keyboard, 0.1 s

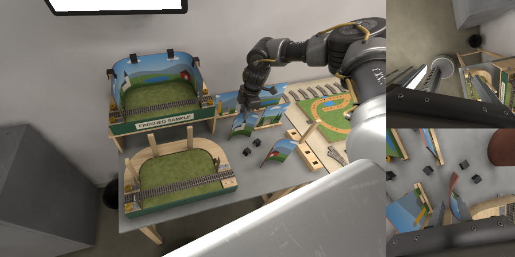R 226 607 560, 0 100 0, 19 0 -98, 30. L -478 269 26, 0 100 0, 21 0 98, 110. Base. Head -23 52. Camera 767, 0 79 62, 100 0 0

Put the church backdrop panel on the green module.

R> f3
